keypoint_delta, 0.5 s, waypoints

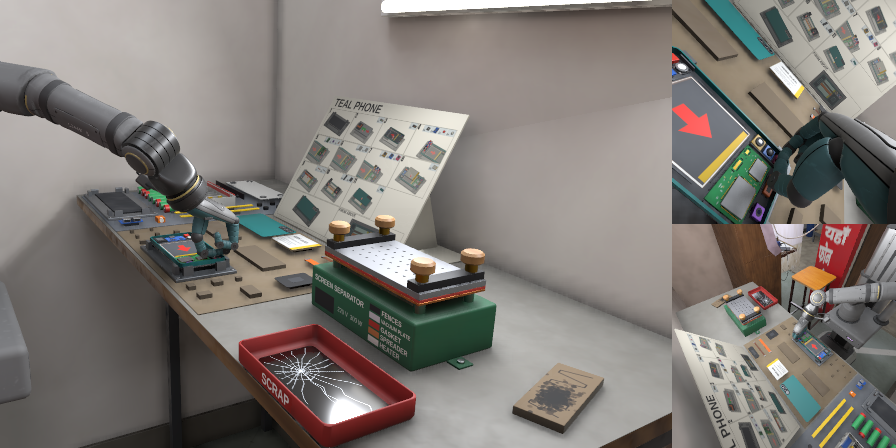R -180 332 962, -1 100 0, 84 0 54, 0, tips 15 32 89, 16 41 90, 6 37 58. Base. Camera 353, 1 26 96, 100 -4 0

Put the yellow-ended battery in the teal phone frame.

R503490495500500500500500500t501513494i502491495m500500497 B500500500
